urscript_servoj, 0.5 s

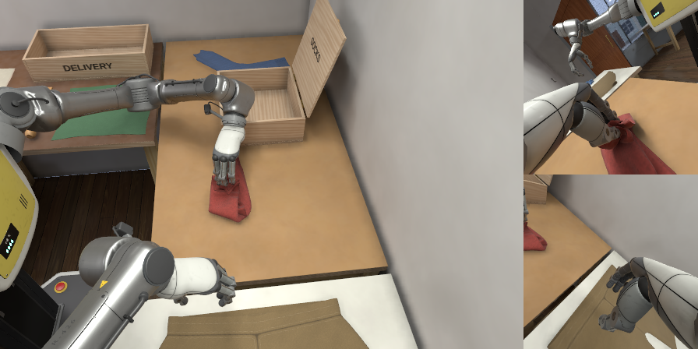R joints 101 80 -85 121 -101 63 -120, 541 -199 976, 0 0 -100, 99 17 0, 54, tips 13 16 134, 25 85 136, 7 86 135, -11 86 131. L joints 45 49 -23 99 115 -86 -56, 587 174 868, -6 -33 -94, 24 91 -33, 4, tips 16 -37 135, 26 -56 136, 7 -57 136, -11 -51 131. Torso joints 588. Base. Camera 621 -522 1697, 7 65 -76, 100 -9 1
servoj([1.7575, 1.3890, -1.4849, 2.1115, -1.7670, 1.0974, -2.1014]) # right
rq_move(123) # right
set_thumb([0.013, 0.016, 0.134]) # right
set_index([0.025, 0.085, 0.136]) # right
set_middle([0.007, 0.086, 0.135]) # right
set_ring([-0.011, 0.086, 0.131]) # right
servoj([0.7892, 0.8555, -0.3998, 1.7259, 2.0152, -1.4959, -0.9734]) # left
rq_move(246) # left
set_thumb([0.016, -0.037, 0.135]) # left
set_index([0.026, -0.056, 0.136]) # left
set_middle([0.007, -0.057, 0.136]) # left
set_ring([-0.011, -0.051, 0.131]) # left
set_torso([0.588])
set_base([0.000, 0.000, 0.0000])

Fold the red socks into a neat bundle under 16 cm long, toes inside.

rq_move(124) # right
set_thumb([0.013, 0.015, 0.134]) # right
servoj([0.6887, 0.8658, -0.3557, 1.7034, 1.9993, -1.3969, -0.9710]) # left
rq_move(255) # left
set_thumb([0.016, -0.043, 0.132]) # left
set_index([0.025, -0.056, 0.135]) # left
set_middle([0.006, -0.060, 0.135]) # left
set_ring([-0.011, -0.060, 0.132]) # left
set_base([0.000, 0.000, -0.0003])
